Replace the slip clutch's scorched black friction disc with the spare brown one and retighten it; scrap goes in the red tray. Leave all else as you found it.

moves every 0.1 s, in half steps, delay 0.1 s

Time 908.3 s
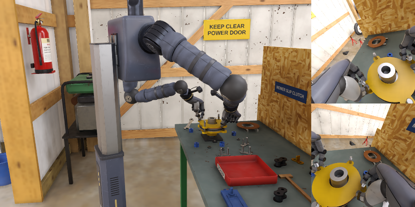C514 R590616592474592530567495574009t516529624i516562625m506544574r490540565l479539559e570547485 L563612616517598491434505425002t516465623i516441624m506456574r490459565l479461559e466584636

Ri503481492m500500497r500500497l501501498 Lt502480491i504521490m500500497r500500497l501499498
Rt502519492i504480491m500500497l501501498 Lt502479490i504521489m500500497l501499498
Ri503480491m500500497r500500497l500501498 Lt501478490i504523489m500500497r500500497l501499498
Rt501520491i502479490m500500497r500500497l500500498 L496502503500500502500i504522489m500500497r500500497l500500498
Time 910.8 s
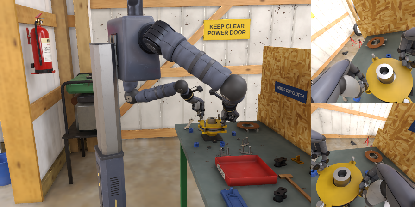C514 R588615592473592529566496575000t511539621i518548620m507545563r490543556l478542551e570547486 L563612615518598490433505426000t516458623i517447624m507455564r490458557l478459552e467584636

R504500501t505504499i500503501m500500502r500499502l500500501 Lt499508501i499492501m500501503r500502503l500500502e504498509
R504498501t504488503i498518505m500499504r500499505l501498506 L498500502t499517501i499484501m500501505r500503504l500500503e508496517
Rt503479504i498526506m500500508r500497509l501498507 L500498502t499521501i499481501m500499504r500501506l500501503e508496519
R500498502t503477504i497525504m500499510l501498506 Li499486500m500499504l500501502e510496516
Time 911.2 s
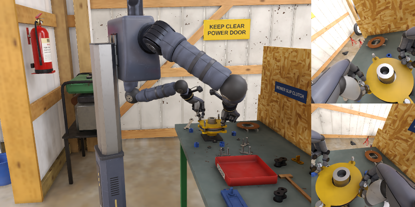C514 R589615592473592529566496575001t513535622i517557623m507544566r490542559l479540554e570547486 L563612615518598490433505426008t515469624i516436625m507457569r490460562l478459555e468584638

R498498500t502483502i497517502l500499504 L500498500m500500502r500499503l500500502
Rt501495500i497509500r500500502 L500496500m500501503l500500502
R498496500t500501500i499500500
Rt500503500i501497500r500500501 L500496500
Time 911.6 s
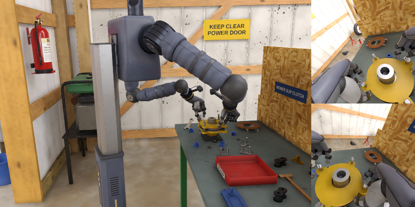C514 R589615592473592529566496575030t515516625i514579626m507543574r490540565l478539560e570547485 L563611615518598490433505426025t515481624i515425625m507456573r490460565l478460558e469583640

R500498500i501496500 Ll500500501
R500494500t500502500 L500496500
R500484500 L500488500
R500472500 L500478500l501501501
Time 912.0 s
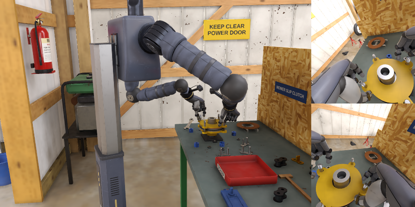C514 R589613592473592529566496575026t515518625i515575626m507543574r490540566l478539560e570546485 L563610615518598490433504426025t515481624i515425625m507456574r490460565l478460559e469583640

R502454500 L498466500
R502444500 L498460500
R500448500 L500460500
R498460500 L502468500
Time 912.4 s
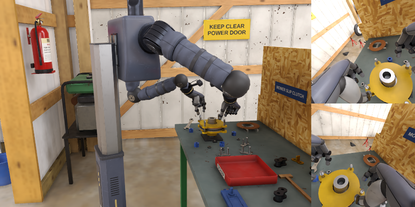C514 R589603592473592529567496574025t515519625i515575626m507543574r490540566l478539560e571543483 L563603615518598490433505426025t515481624i515425625m507456574r490460566l479461560e471583640

R500478500 L500484500
R500494502 L500496500
hold
hold
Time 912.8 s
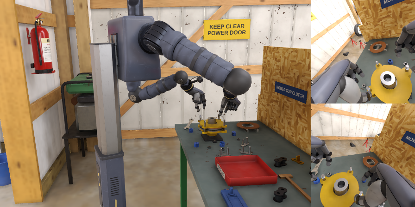C514 R589599592473592529567496575025t515519625i515575626m507543574r490540566l478539560e572541482 L563600615518598490433505426025t515481624i515425625m507456574r490460566l479461560e472583639

R504514499493500497500 L497514505493500497500
R508530498489500494500 L493530508489500494500
R508542498486500493500 L492546510486500493500e459496521
R506550499488500492500 L493554508488500492500e461496520
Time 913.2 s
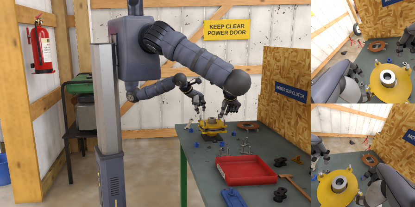C514 R590603592475594525566498575025t515519625i515575626m507543574r490540566l478539560e572542484 L563603616520597486433503425025t515481624i515425625m507456574r490460566l479461560e469583640

R504552499493500495500 L497552505493500495500
R500548498 L500546500
R498536500 L504536497
R498528500 L501526496
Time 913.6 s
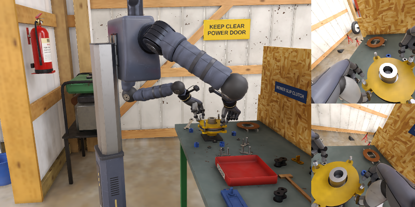C514 R591615592478596519566500575025t515519625i515575626m507543574r490540566l478539560e571546487 L562615617523595480433500425025t515481624i515425625m507456574r490460566l479461560e463583643

L500514498
R498504502
hold
hold
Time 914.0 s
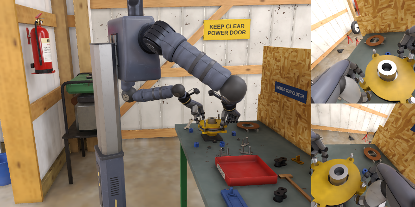C514 R590617592478596520566500575025t515519625i515575626m507543574r490540566l478539560e570548488 L562618616523595480433500425025t515481624i515425625m507456574r490460566l479461560e462583642

Rt500505500i500495500 Lt500496500i500503500
Rt499513500i500487500 Lt500488500i500511500
Ri500487500 Li500511500
Rt500513500i501487500 Lt500489500i501511500
Rt501507497i501493497m500500499l500500499 L500500500t500498499i500504499
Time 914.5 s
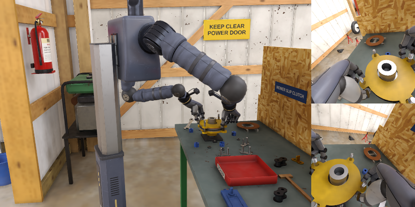C514 R590617592478596520566500575013t515527625i515566626m507543574r490540566l478539560e570548488 L562618616523595480433501425013t515472624i515433626m507456574r490460566l479461560e462583642

Rt502519493i503482493m500500497r500500497l501500497 Lt501488496i502513496m500500498r500500498l500500498
Rt503529487i505472486 Lt502479492i503522491m500500497r500500497l500500497
Rt503529488m500500497r500500497 Lt502474490i504526490m500500497l501500497
Rt502531487i504471487m500500497r500500497l501501497 Lt503473490i505527490m500500497r500500497l501500497
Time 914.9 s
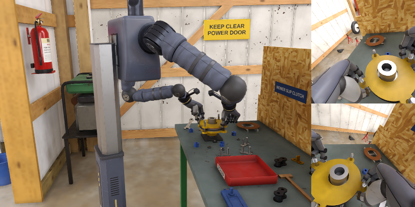C514 R590618592478596520566500575011t515528624i515564625m507544573r490540564l479539558e570548488 L563618616523595480433500425011t515471624i515434625m507456573r491460565l479461559e462583642

Rt502530488m500500497 Lt502471488i505528488m500500497r499500497
R500496500m500500497r500500497 Lm500500497l500500498
Rm500500497r500500497l500500498 Lm500500497r500500497l500500498
Lm500500497l500500498
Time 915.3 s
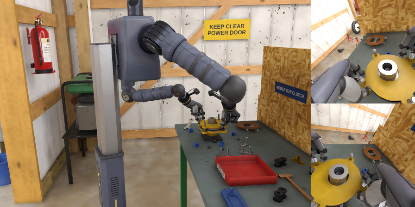C514 R590618592478596519567500575009t517529624i518563625m507544569r490540561l479540555e570548488 L562618616523595481434500425009t518470624i519436625m507456568r490460561l479461555e462583642

Rm500500497r500501497l500500498
Lt501472489m500500497r500499498l500499498
Rm500500497l500501498
L498496500
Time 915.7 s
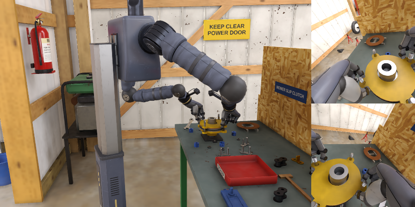C514 R590618592478596520567500575009t517529624i518563625m507544565r490541557l479540552e570548488 L563618616523595481434500425009t517470624i518436625m507456565r491460558l479460552e462583642

Rm500501498r499501499l500501499 Lt502472489m500499499r499499499l500499499
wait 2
R500490500t502530488r500502499l500501500 L500490500r500498499l500499499
R500484500e510484500 L500484500
R500480500500498502500e510484500 L498480500498500500500
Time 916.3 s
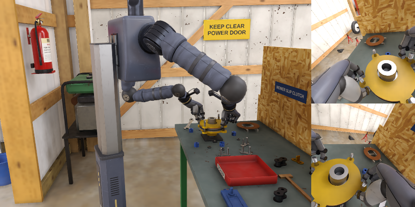C514 R590617592478596519567500575009t517529624i518563625m507545563r490542556l478541551e570548488 L563617616522596481434500425009t517470624i518436625m507455563r490458556l478459551e462583642

R500480500e508488498 L498480500
L498484502
R500490500
hold
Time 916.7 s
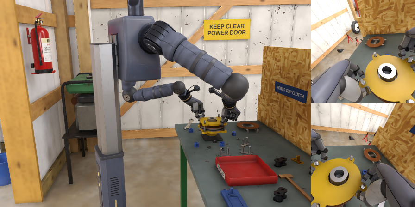C514 R590614592477595519566500575009t517529624i519563625m507545563r490543556l478542551e572546488 L563614616522595480434500425009t517470624i518436625m507455563r490457556l478458551e463583642

L498498500
R500494500 L498496500
R500482498498500500500 L498484500
R500468498 L498468500498500500500
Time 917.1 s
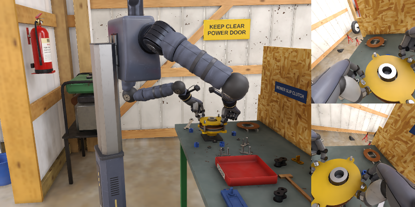C514 R590614592477595519566501575009t517529624i519563625m507545563r490543556l478542551e572546488 L563614616522595480434500425009t517470624i518436625m507455563r490457556l478458550e463583642

R502462498498500500500 L496462501
R502460502 L497462505498500500500
R506464521 L505464523e514494519
R515470544 L512470547e515490534
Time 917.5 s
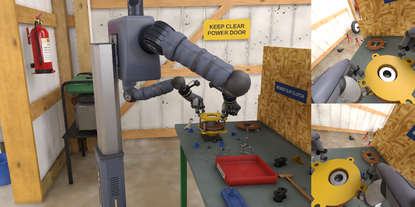C514 R591607592477596518566502575009t517529624i519563625m507545563r490543556l478542551e573543487 L563607616522595479434498425009t517470624i518436625m507455563r490457556l478458550e465583642

R523482569t503530488i502472488 L521482571e511486543
R527492588 L525494591e508482549
R530496594 L526498597t503472489e507478554
R529496592 L526498597
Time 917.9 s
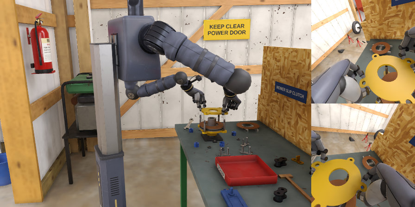C514 R595603606476595518566502575009t516529624i516562625m507545563r490543556l478542551e577543500 L567603630522595478434498425009t517469624i518436625m507455563r490457556l478458550e467580650

R531496590 L526498595
R528504586 L525502591
R522528565 L519528572
R512558540 L509558545
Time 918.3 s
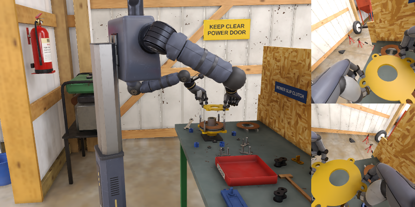C514 R601603626476595518566502575009t516529624i515563625m507545563r490543556l478542551e579544521 L574604650522595478434498425009t518469624i519436625m507455563r490457556l478458550e469576660

R506578517e478524543 L502578520
R502584502e476526534 L499582504
R501584494e476530530 L498582498
R499580494 L496578499
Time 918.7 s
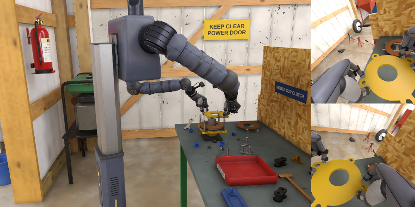C514 R603619632476595518566502575009t516530624i515563625m507545563r490543556l478542551e574549532 L575619656521595478434498425009t518469624i519436625m507455563r490457556l478458550e468576659

R500562498 L496562501
R500542498 L496544501
R499530496 L496530501
R499524496 L496524499e502500500
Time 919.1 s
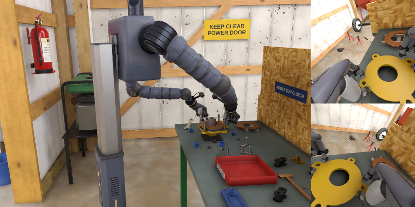C514 R603633632476595518566502575009t516530624i515563625m507545563r490543556l478542551e569554537 L575633656522595478434498425009t518469624i519436625m507455563r490457556l478458550e468578655

R499514496 L496514499
hold
R500500498498500500500
hold
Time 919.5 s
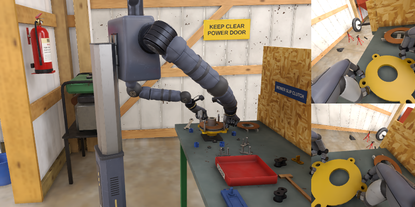C514 R603636632477596518566501575009t516529624i515562625m507545563r490543556l478542551e567555539 L575636656522595478434498425009t518469624i519436625m507455563r490457556l478458550e468578655

hold
R500502498t503523492i504479492 L498502500t502479492i501522491
Rt501508498i501493498 Lt501493498i500508498
R500500498t500499500i500501500 L498500500t500501500i500499500
R500498500t500498500i499502500 L498498502t500502500i500498500
